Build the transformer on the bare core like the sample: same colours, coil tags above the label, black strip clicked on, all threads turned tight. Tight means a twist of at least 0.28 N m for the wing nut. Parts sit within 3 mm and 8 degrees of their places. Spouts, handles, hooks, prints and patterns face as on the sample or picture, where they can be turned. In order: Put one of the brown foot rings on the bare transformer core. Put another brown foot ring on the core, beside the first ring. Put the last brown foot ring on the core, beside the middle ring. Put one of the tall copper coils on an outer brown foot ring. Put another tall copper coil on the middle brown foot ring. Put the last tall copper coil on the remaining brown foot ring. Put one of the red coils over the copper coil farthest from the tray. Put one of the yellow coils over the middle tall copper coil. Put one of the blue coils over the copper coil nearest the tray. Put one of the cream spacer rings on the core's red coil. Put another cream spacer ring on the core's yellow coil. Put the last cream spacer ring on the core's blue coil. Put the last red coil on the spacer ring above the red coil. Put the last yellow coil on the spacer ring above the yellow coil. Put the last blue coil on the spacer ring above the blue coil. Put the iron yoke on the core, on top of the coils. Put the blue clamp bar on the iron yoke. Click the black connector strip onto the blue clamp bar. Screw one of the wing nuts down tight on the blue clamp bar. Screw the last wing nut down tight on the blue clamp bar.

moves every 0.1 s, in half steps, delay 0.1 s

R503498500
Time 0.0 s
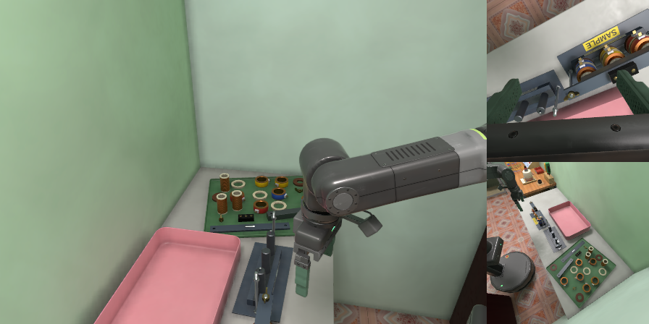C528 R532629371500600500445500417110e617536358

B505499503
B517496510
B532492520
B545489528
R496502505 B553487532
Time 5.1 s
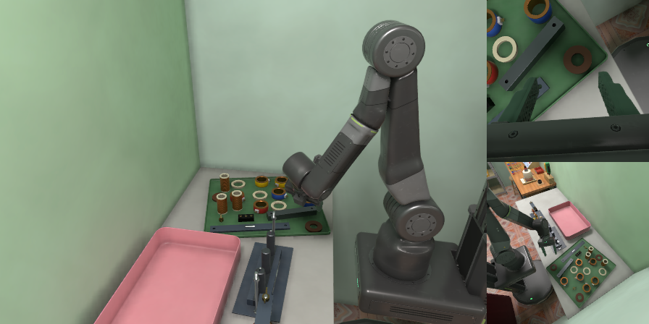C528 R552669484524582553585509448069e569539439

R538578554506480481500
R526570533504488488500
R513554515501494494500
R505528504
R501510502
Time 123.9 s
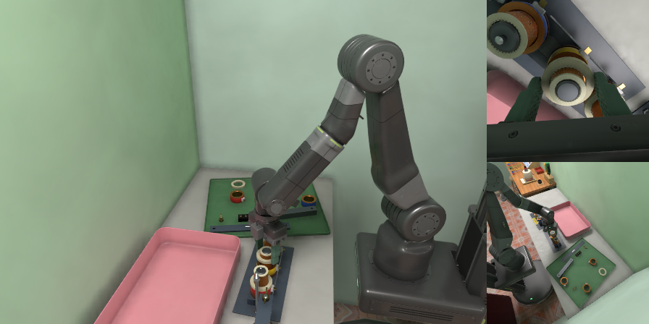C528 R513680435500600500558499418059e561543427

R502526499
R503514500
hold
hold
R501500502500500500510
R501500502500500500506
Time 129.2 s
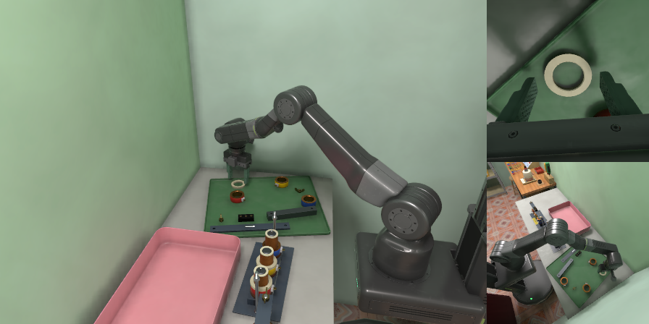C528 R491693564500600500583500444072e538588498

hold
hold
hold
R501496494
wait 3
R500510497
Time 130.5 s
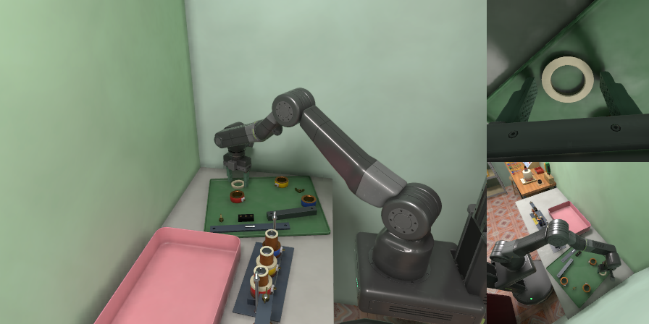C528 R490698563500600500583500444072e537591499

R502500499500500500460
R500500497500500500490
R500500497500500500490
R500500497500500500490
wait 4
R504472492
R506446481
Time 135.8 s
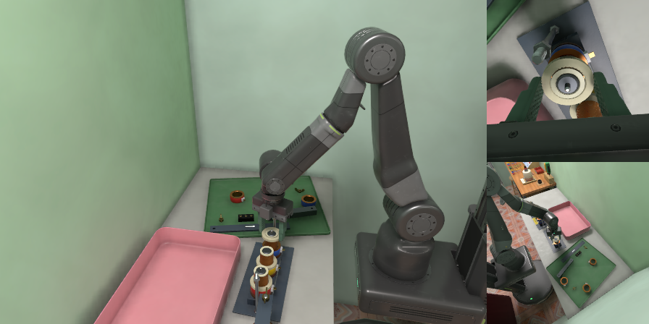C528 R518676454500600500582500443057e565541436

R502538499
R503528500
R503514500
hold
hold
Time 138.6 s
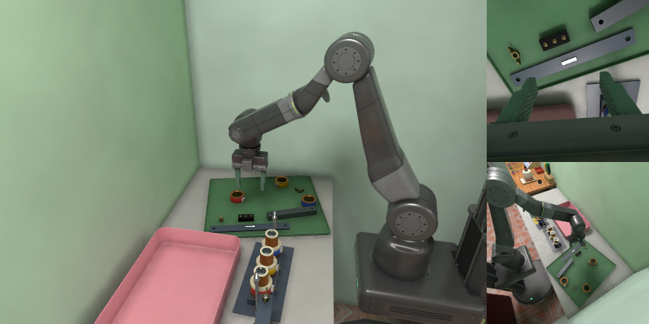C528 R501662503500600499598500480071e557548459

R468546594501476502500
R470550592501478502500
R471554590501480502500
R472562581500480500500
R478568569500482500500
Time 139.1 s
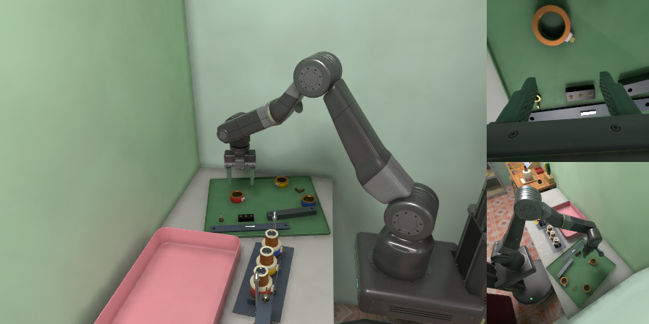C528 R494674526500600500600500499071e546560473

R485562545503490500500
R493550522503496500500
R498526504501498502500
R500508500
hold
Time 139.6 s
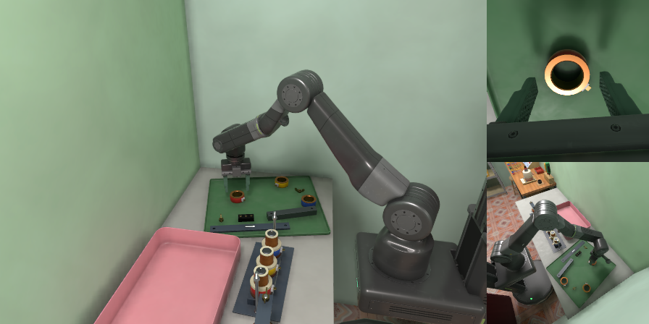C528 R490689537500600500600500508071e539573483

hold
hold
hold
R502496496
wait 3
R500514497
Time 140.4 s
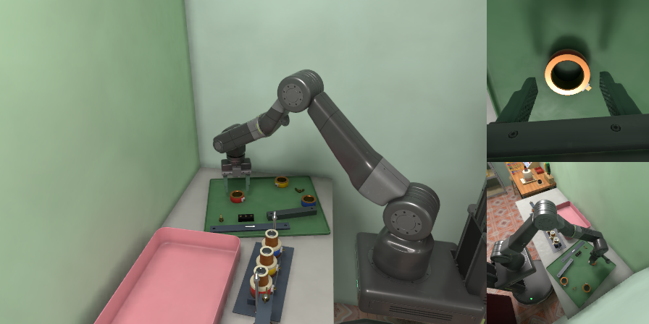C528 R490688537500600500600500508071e539572483

R500526497
R500530497
R500522497500500500460
R502514496500500500460
R500506497500500500460
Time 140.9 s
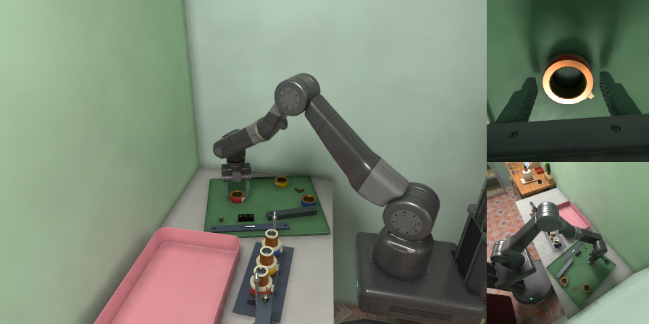C528 R490695537500600500600500508071e537576484

hold
R502498499502500499460
R502498499502500499490
R502498499501498502490
R502498499501498502490
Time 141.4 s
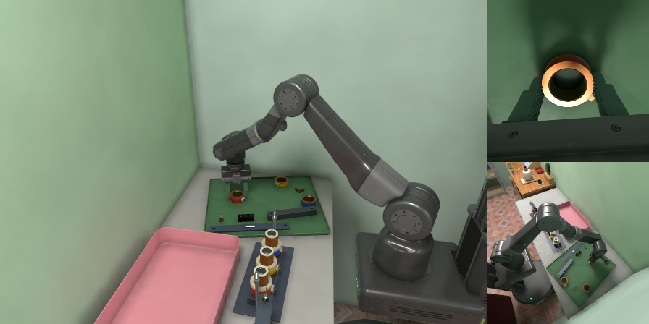C528 R490695537501600500600499508054e537576484

R502498499500500500500
hold
hold
hold
R503472493
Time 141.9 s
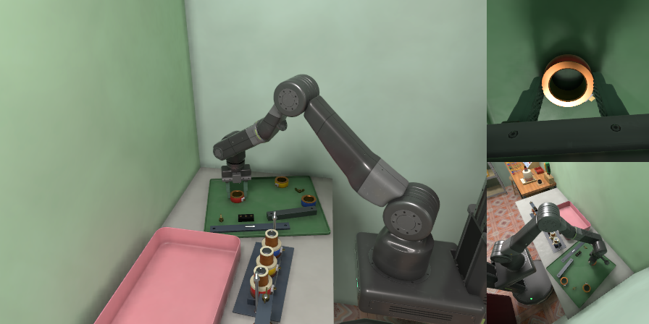C528 R490695537500600500600500508054e537576484

R503446483
R507430458500496500500
R511430433500492500500
R515436414500490500500
R516444405500490500500
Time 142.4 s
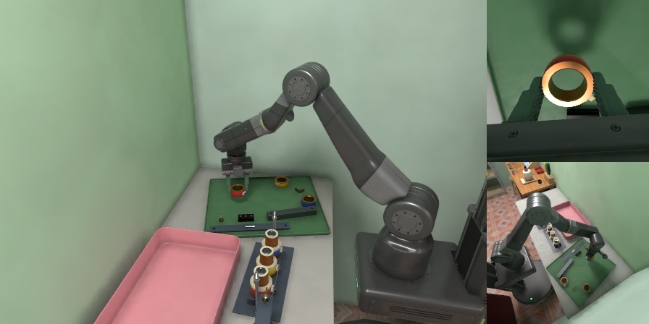C528 R492680524500600500599500513054e543563473

R515454401500490500500
R517458400500490500500
R517462397499490498500
R516464398499490498500
R516468398500488500500
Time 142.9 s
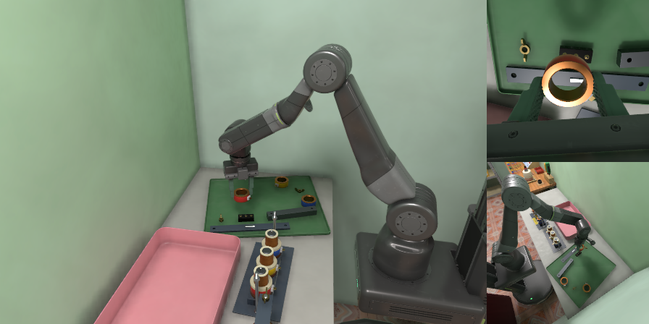C528 R496669498500600500597500522054e553550456

R517470397498488501500
R519470396498488501500
R518472394500490500500
R518476394499490498500
R516478395499488498500
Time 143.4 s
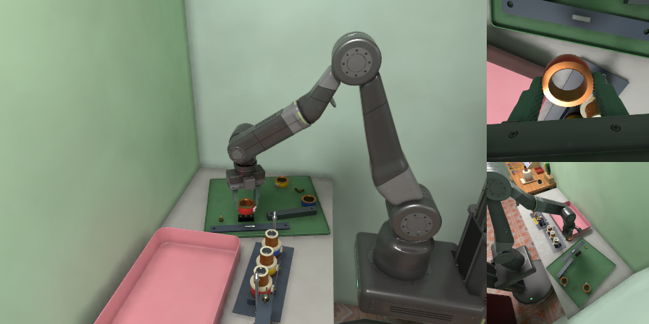C528 R499663472500600501595500531054e562543444

R517480397498488501500
R518482394498490501500
R518484394500490500500
R518488394499488498500
R518492394497488500500
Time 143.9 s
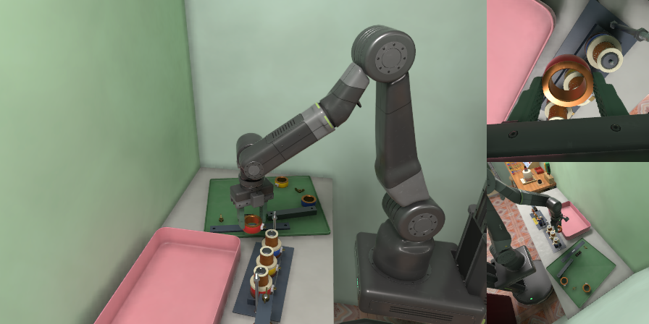C528 R504658442500600501591500542054e573538431

R516498395498488501500
R516508398500490500500
R514520406499490498500
R509532437
R505538469498496501500
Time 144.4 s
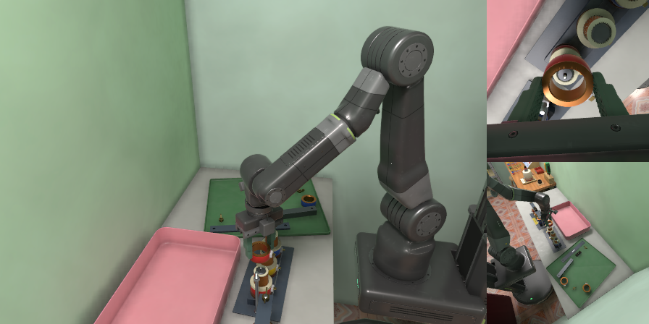C528 R508662417500600501587499550054e574538422

R501526492
R502508499
hold
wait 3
R500498503
R501500504
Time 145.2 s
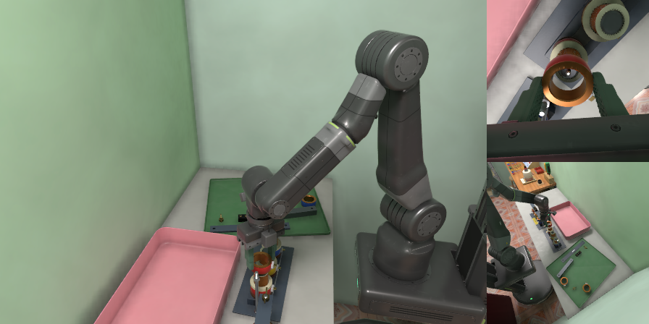C528 R508665416500600500586500551054e571539421

hold
hold
hold
R503506500499502498500
R503514500496502498500
R501516502496502498500
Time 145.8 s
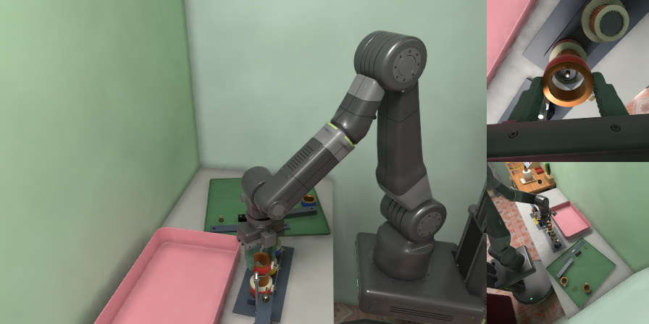C528 R508667416501600499587500550054e570540421

R501510502
R501506502
R503508500
R503512500
R501518502
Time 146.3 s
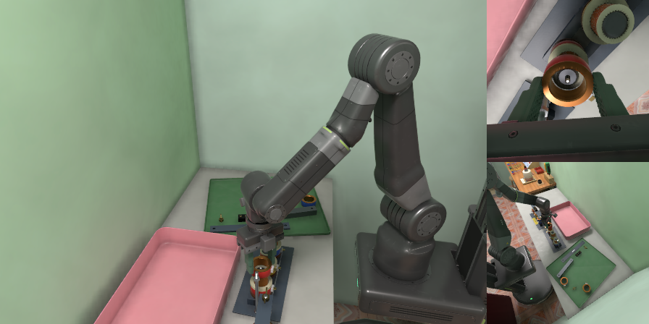C528 R508670416501600498587500550054e568541421

R501528502
R501534502
R503532500
R503522500
R501512502
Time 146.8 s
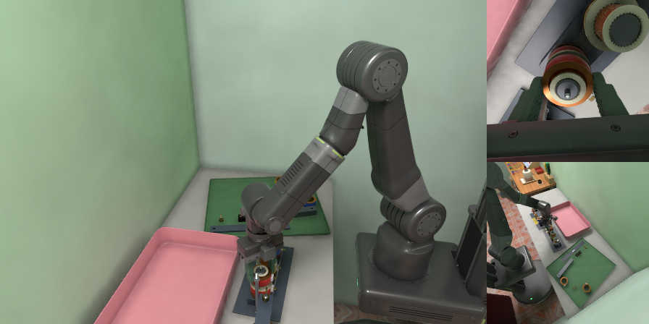C528 R508678416501600498587500550054e562543419

R501502502
hold
hold
R502500499500500500510
R502500499500500500508
hold
